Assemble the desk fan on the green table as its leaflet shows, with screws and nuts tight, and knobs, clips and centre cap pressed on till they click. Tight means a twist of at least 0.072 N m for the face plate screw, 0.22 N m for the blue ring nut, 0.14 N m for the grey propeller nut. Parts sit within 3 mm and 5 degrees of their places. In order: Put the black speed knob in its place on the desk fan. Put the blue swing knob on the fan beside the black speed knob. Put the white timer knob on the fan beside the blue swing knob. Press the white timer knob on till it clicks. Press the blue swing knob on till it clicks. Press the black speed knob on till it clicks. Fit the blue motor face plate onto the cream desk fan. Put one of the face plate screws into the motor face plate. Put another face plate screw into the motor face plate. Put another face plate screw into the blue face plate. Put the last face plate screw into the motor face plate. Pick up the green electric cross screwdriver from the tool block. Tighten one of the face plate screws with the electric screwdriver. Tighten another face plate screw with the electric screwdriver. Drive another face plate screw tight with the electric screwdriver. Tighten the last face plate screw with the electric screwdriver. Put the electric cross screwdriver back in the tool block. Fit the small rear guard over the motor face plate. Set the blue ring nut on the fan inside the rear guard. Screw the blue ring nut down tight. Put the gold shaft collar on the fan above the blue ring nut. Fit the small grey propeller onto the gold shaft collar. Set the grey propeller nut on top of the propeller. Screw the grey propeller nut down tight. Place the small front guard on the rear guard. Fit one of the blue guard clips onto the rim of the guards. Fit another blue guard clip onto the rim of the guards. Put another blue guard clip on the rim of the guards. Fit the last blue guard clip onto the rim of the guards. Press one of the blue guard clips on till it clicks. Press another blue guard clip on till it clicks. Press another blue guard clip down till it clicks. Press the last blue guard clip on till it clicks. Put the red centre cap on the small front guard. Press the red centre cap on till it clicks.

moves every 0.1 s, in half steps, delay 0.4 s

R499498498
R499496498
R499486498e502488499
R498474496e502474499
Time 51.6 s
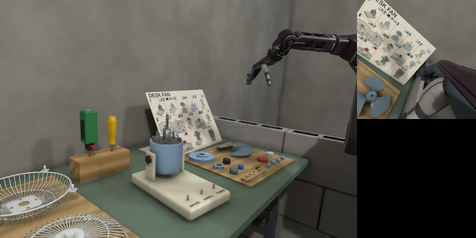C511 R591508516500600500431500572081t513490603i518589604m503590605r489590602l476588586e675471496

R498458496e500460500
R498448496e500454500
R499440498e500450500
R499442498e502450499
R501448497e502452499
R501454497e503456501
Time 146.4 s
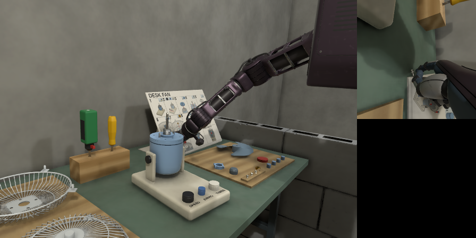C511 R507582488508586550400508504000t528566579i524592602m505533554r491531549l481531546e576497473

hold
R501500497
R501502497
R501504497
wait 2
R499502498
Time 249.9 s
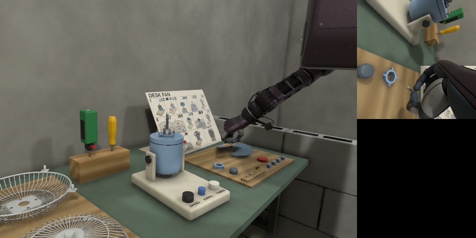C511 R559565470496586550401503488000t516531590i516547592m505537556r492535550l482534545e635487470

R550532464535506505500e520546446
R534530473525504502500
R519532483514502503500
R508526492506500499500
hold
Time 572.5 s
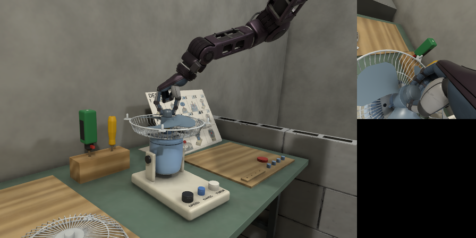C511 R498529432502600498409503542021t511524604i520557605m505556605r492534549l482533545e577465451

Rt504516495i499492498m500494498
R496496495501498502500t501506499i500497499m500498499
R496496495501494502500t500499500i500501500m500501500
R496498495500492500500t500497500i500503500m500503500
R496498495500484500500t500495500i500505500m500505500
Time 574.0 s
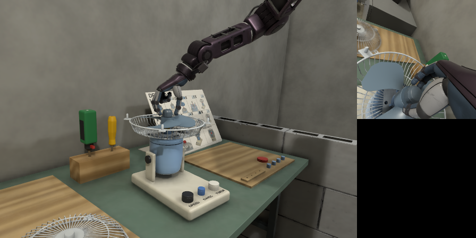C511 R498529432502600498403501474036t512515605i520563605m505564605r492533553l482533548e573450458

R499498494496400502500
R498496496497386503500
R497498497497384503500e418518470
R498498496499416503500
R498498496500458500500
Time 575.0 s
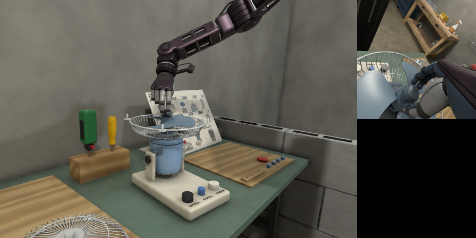C511 R497529432501600497491497400036t512515605i520563605m505563605r492533555l482533550e554454452

R501498497m500490500
R502498499500502500500t500505500i500495500m500496500
R502498499500504500500t500505500i500495500m500495500
R502500499500506500500t500502500i500495500m500501500
R501500497502510499500t501506498i499496499m500495498
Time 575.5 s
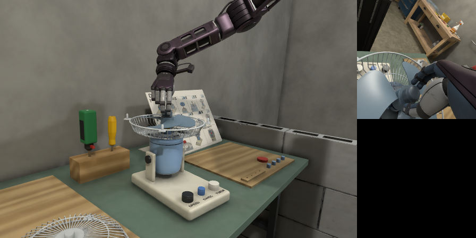C511 R498529433501600498491498400031t512517605i520561605m505562605r492533555l482533550e553454452

R501500497502518499500t502514496i498493498m500492497r500500498l501500498
R502500499502550499500t502518494i498492497m500490496
R502500499502588499500t502514496i499494498m500493498r500500497
R502500499504616498500t501514496i499493498m500492498l501500498
R502500499504622498500t501515496i499492498m500491497r500500498
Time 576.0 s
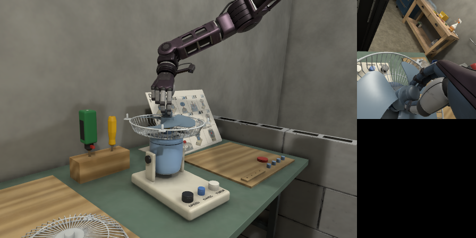C511 R498529433502600498486498401024t512521604i520557606m505557605r492533555l482533550e555454452

R506500493509604505500t501517495i498490498m499490497r500500498l500500498
R515502479507590501500t501518494m499489496r500500498l500500498
R512504488513594499500i498490497r499500498
R500500500506630498500t504518495r499500498l500500498
R494496502494664502500t508517495m500487496
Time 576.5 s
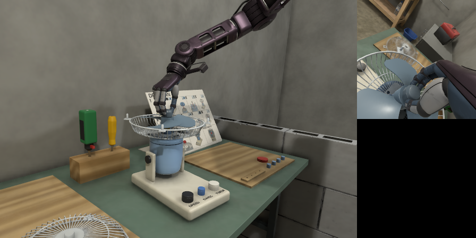C511 R498529433502600500422502437022t513522604i520557605m506557605r492533552l483533547e569449458

R496494502492658508500
R497496499496604506500
R497496499501546502500t503518494i499491498m500489496r500501499l500501499
hold
hold
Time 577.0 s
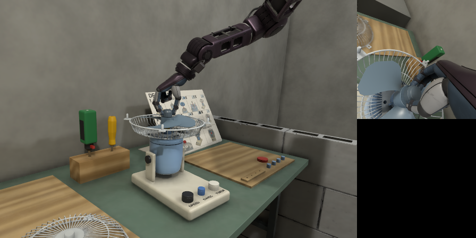C511 R498529432503600499404504528022t512523604i520556605m504557605r492533549l482533544e577463452

R498496496500498500500t501515495i499494498m501493497r500501500
R498498496500496500500t500506499i499498499m500497499
R498498496500494500500t500499500i500501500m500501500r500499500
R498498496500484500500t500497500i500503500m499503500r500499500
R501498497500448500500t500496500i500505500m500505500
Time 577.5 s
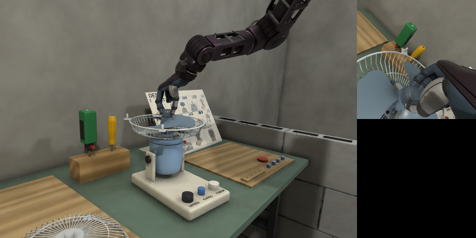C511 R498529432501600498418502557022t513522604i520556605m504556605r492534548l482534543e575466450

R502500499499410503500t500495500i500505500m500506500r500500502l500499502
R504500500499394503500m501504500r500501504l500499504e506432534
R504500500497398503500t500498500i500502500r500500504
R502498499497408503500r500499503
R500498500497422503500r500500502l501500501
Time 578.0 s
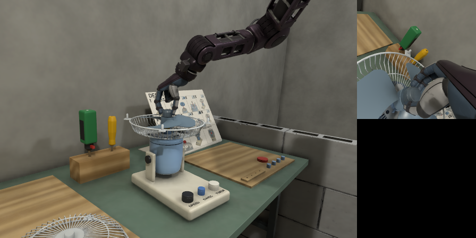C511 R498529432502600498407503538030t513518604i520560605m504560605r492533548l482534543e577461453

R499496503499434503500r500500502l501500501
R499498503501442502500l500500501
R498498501500438500500r500500502l500500501
R499500498500420500500l500500501
R500498496496402502500l500500501
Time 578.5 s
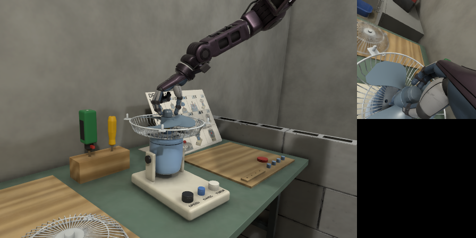C511 R498529432501600497407500464035t513515604i520563605m505563605r492533553l482533547e571447458

R500498496497388503500l500500501
R499498498497384503500
R497498499499412503500
R499498498498454501500
hold
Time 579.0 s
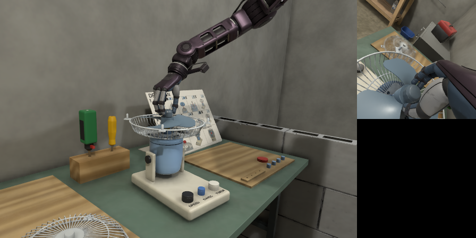C511 R498529433502600498446499416035t513515604i520563605m505563605r492533555l482533549e563452455

hold
hold
hold
Rt500503500i500497500m500497500
R498498496t500505500i500496500m500496500
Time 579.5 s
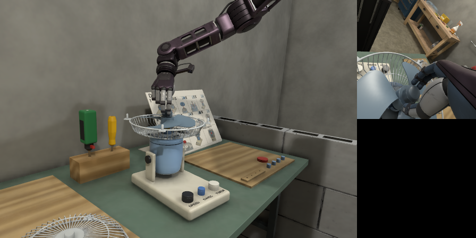C511 R498529433501600497492497400035t513515604i520563605m505563605r492533555l482533550e554454452

R497498497502502499500m500496500
R497498497502504499500t500504500i500496500m500496500
R499500498500506500500t500504500i500501500m500496500
R501500497500510500500m500496500
R501500497500516500500t499504500m501500500
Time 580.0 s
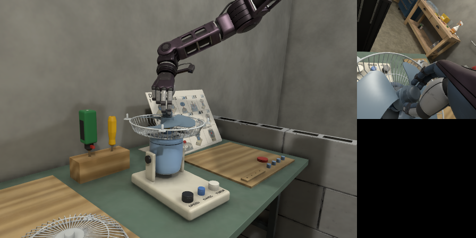C511 R498529433501600497491497400030t513518604i520560605m505560605r492533555l482533550e554454452

R501500497502546499500t500504499i500497500m500498499
R501500497504584498500t501509497i499494499m500496498r500500498l501500498
R503500497504614498500t501511497i499493499m500494498
R505498496504624498500t502513496i499493498m500494498r500500497
R507498495509608505500t503514496i499492498m500494498l501500498
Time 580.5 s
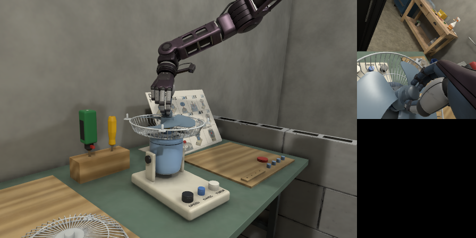C511 R498529433502600497483498402025t513522605i520561605m505558605r492533555l482533550e557454453

R512500482508590503500t504516495i499491498m500493498r500500498
R508502488513592501500t504517495i499490498m500492498r500500498l500500498
R498498496504626498500m500491497r500500498l500500498
R493496499494658501500t508517495r500500498
R492494497492656506500r500500498l500501498
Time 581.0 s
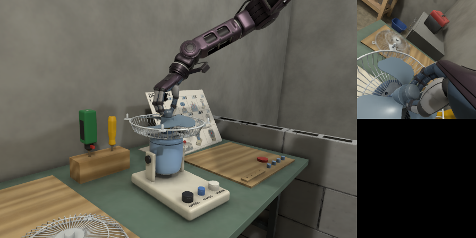C511 R498529433501600502414502448021t511524604i520559605m505556604r492533552l483533547e571449458

R491494495496604506500
R491496495501550502500t506519494i498492498r500501498
hold
R495496498t506519494m499494498l500501499
hold
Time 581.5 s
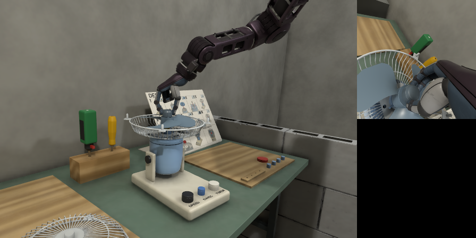C511 R498529433503600497412504547021t510523604i520557605m505555604r492533549l482533544e576465450

R499500498i499493498r499501499
Rt507520493
hold
R494498496
Rt504515495i499494498m500495498r500501500
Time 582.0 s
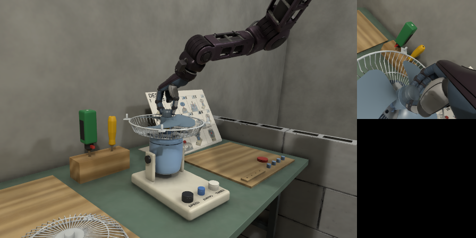C511 R498529433502600497418503557021t511522604i519557605m505555604r492534548l482535543e575467449

R491496495503498501500t501505499i500498500m500498500
R491496493506496504500t499499500i500501500m500501500r500499500
R491496493506492504500t500497500i500503500m500504500r500499500
R493498494503484503500t501496500i500506500m500506500
R497498497502448499500t502495500i500504500m501507500r500500503l500500502
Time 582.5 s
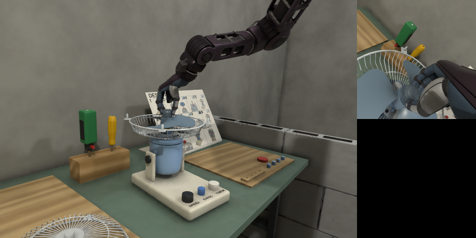C511 R498529433502600497418503557021t512523604i519557605m504555604r491535547l482535543e576467450

R500500500501410497500t503496500l500499503
R503500501499392498500t502498500i501501500r500499506l501498505
R503500501497396499500t501500500l500499503
R500498500498406501500t500501500l500500503e465428530
R498496501498422501500r500500502l500500501
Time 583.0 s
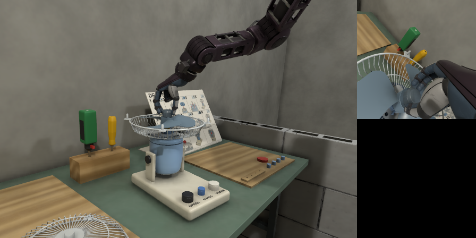C511 R497529432501600501407500538034t512516604i519562605m505561605r492534549l482535544e577462452

R499496503500432500500l500500501
R499498503500438500500l500500501
R499498503500434500500r500501501e480512493
R499498498500416500500
R500498496498400501500
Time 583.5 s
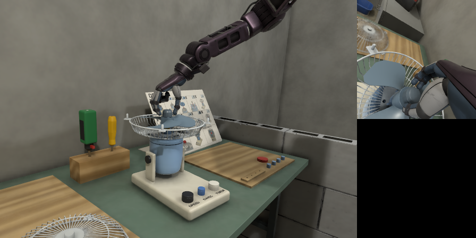C511 R497529432501600500407501463035t513515604i520563605m505563605r492533554l482533548e570448458

R500498496498386501500l501500501
R498498496497386499500
R498498496499420498500
R498498496500462500500l500499500
hold
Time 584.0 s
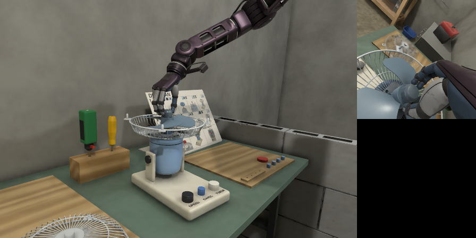C511 R498529433501600501449501414035t513515604i520563605m505563605r492534555l482533549e562453455

hold
hold
hold
Rt500505500i500495500m500495500
R501498497502502499500i500491500m500490500
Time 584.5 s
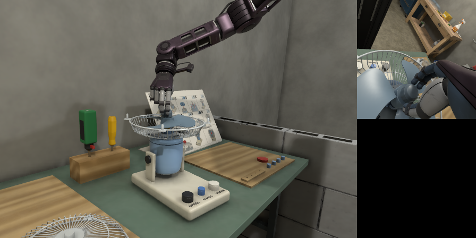C511 R497529433500600500492500400035t513515604i520563605m505563605r492534555l482533550e554455452

R504498498500504500500i500496500m500496500
R504498498500506500500t500504500i500501500m500496500
R504500498500506500500t500499500i499499500m500499500
R502500499500510500500t500507499i499494499m500496499
R502500499502520499500t501514496i499490498m500492497r500500497l500500498
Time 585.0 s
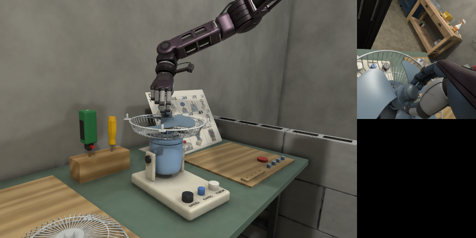C511 R497529433500600500491500400027t513519604i521559605m505557605r492534555l482533550e554454452

R502500499502554499500t501515496l501500498
R501500497503590501500t502515496i499491498m500491497
R502498499501616502500t502517495i498490498m499490497r500500498l501501498
R502500499503622503500t503518494i498490497r500500498
R506500493508604508500m499490496r500500498l500500498
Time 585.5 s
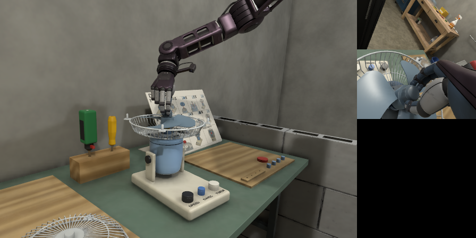C511 R498529433501600501481501402023t512522604i520558605m505557605r492534554l482533549e558454453

R510502487509594505500t502517495i498489497r500500498l500500498
R504500494509608505500
R498498496494644502500r500500498l500500498
R497496497490658507500
R497496497493640509500
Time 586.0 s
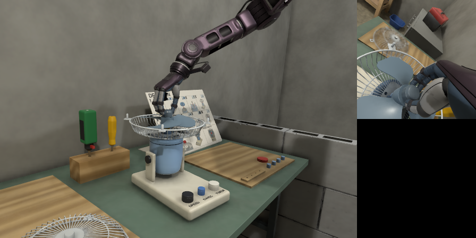C511 R498529433500600505413503450022t512522604i520557605m504556605r492534551l483533546e573450458

R496496495500586504500t504518495r500501499l500501499
hold
R496496495501510502500
R498496496
Rt505519494i499492498m500491497r499501499l500501499
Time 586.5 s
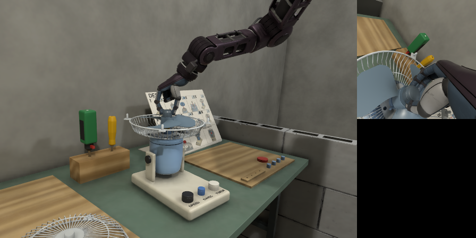C511 R498529432501600500413501549022t511522604i520557605m504556605r492534549l482533544e577468449

hold
Rt502510498i499496499m500495499
R498498494500498500500t499500500i500499500m500500499r501499501l500499501
R496498495500494500500t500498500i500502500m500502500l500499501
R498498496500492500500t500496500i500504500m500504500
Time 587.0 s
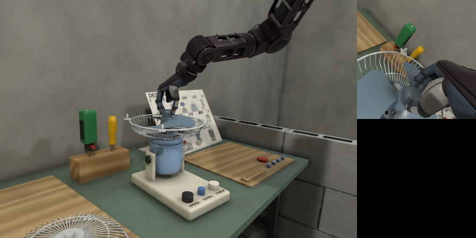C511 R498529432500600500418500557022t512521604i520556605m504556605r492535548l482535543e577469448

R499500498500468500500t501495500i500506500m500506500r500500502l500500501
R501500497500426500500t502495500m501505500r500499503l501499503
R502500499499398498500t501498500
R502498499500394500500l501499504e493426540
R502498499498400501500r499500502l500500503
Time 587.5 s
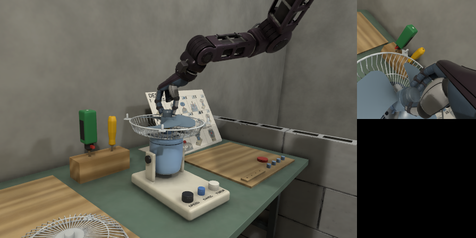C511 R498529432500600500415500553029t511518604i520559605m504559605r492535548l481534543e577468449

R500498500498412501500l500500503
R498498501498424501500
R499498503500432500500r500500502
R499498503500432500500l500500501
R500498500500422500500r500500502
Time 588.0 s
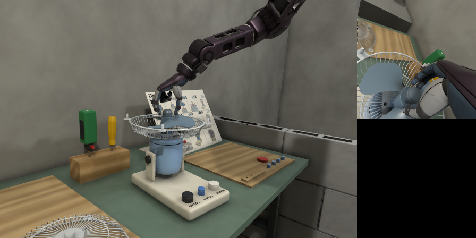C511 R498529432501600500402501479036t512515604i520563605m505563605r492534552l482533548e575452457

R500496496498408501500
R499496494498396501500r500500501
R498498494498384501500
R498498496498404501500
R499498498500446500500
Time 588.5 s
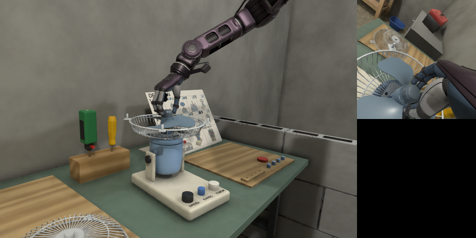C511 R498529433501600501431501428035t512515604i520563605m505563605r492534555l482533550e567451457

hold
R502500499502498499500
hold
hold
Rt500507500i500493500m500493500
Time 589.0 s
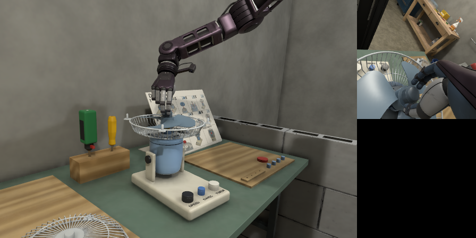C511 R498529432500600500492500400035t512515604i520563605m505563605r492534555l482533550e555454452

R498498496500502500500t501504500i500498500m500499500
R501498497500504500500t501514497i499493498m500494498r500500499l500500499
R501498497500506500500t500504500i500494500m500495500r500500501l501500500
R501500497502506499500t500498500i500498500m500496500
R501498497502510499500t501504500m500500501r500500501
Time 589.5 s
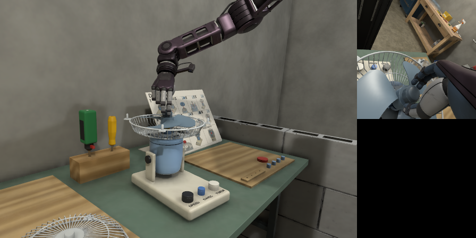C511 R498529433500600500492500400030t512518604i520560606m505560605r492534555l482533550e555455452

R502500499500520500500t502518495i499494498m500496498r500500498l500500498
R502500499500546500500t503528490i498489496m499491496
R501500497500572500500t503521493i499490497m500492497r500500497
R500498496503588501500t504521493i498488497m500490497r500500498l501500498
R500498496501592502500r500500498
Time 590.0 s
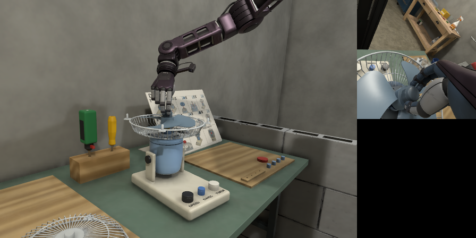C511 R498529432501600500486501401025t512521604i520558605m505558605r492534556l483533550e557454453

R500498496501594502500t504524491i498486496m499489496r500500498l501500498
R500498496500590500500t504527489i498485496m499488495r500500498l500500498
R500496496498570501500t505530487i498484495m499487495r500500498
R500496496498552501500r500500498l500500498
R498496496500540500500r500500498
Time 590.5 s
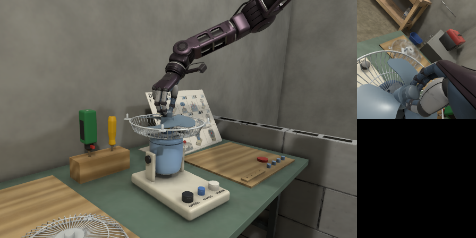C511 R498529433501600501432501427021t512523604i520557605m505556605r492533552l483533547e569451457

R498496496500538500500t506528488i498486495m500489495r500501498l500501498
R498496496500538500500t506531487i498485495m500488495
R499498498500538500500
R499498498502538499500r500501499l500501499
R499496498502538499500i497485495
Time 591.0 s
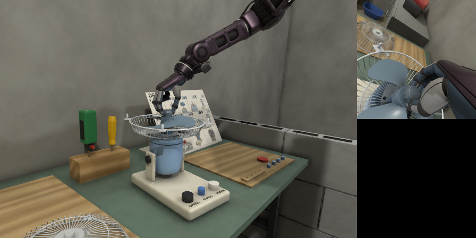C511 R498529433501600500405501468020t511523604i520557605m504555605r492533549l482533544e575452457

R498496496502540499500
R499498498500538500500t507530487r499501499
R499498498500538500500t506526490i498487496m500490496
R499498498500538500500t506528488i498486495m500489495
R498498496502538499500t505526490i498487496m500491496r500501500
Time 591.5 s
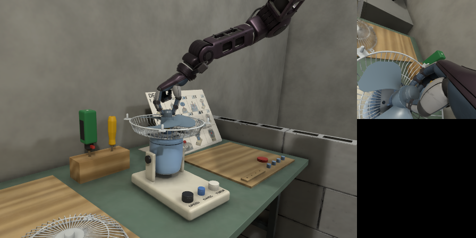C511 R498529433501600500400501498020t511523604i520557605m504556605r492535547l482535543e579458455

R499498498502538499500t505529488i498485495m500489495
R499498498502538499500t505530487i498484495m500488495
R499498498500538500500t505531486
R499498498500538500500t504527489i498486496m501490496
R499498498500534500500t505529487i498485495m501489495
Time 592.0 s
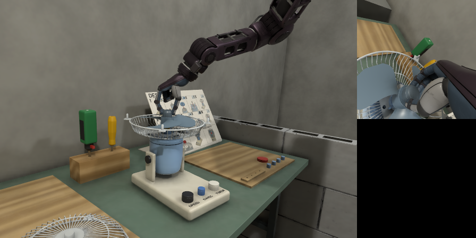C511 R498529433500600500404500529021t513523604i520557605m504555604r491536547l482535542e579463452

R499498498502522499500t505531487i498484495m500488495
hold
hold
Rt504528488i498485495m500489495
R497498499500498500500t502514496i499493498m500495498
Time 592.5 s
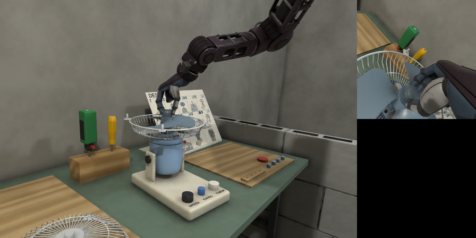C511 R498529433500600499417500555021t513523604i520557605m505556605r492536547l482535542e578469448

R497498499500496500500t500499500i500501500m500501500
R497498499500494500500t500498500i500502500m500502500
R499498498500484500500t500497500i500505500m500505500
R499500498499448498500t500493500i500507500m500508500r500499502l500499501
R501502497499410498500i500504500m500506500r500499503l500499504
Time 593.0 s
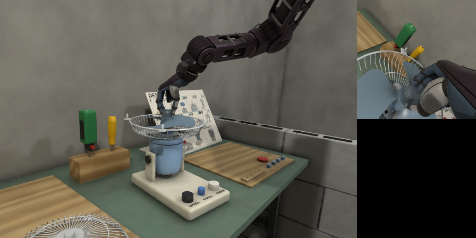C511 R498529433500600500417500556022t512522605i520557605m505556605r492536547l482535542e577469448

R502502499499392498500t500496500m501503500r500497504
R504500498498396501500t500499500r500499505l501499505e483426536
R500498500498406501500t500501500
R500496500498418501500r500500503l500499503
R498498501500428500500
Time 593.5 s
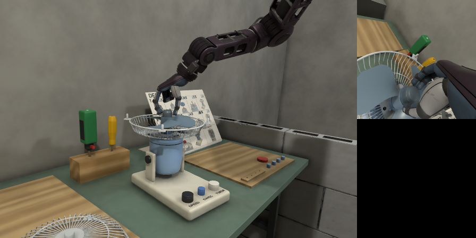C511 R498529432501600500401501511037t512514605i520564605m505563605r492535550l482534545e579461453

R498498501500434500500r500500502
R498498501500426500500e477518492
R501498497498408501500l501500501
R502498495498394501500
R498498494498384501500
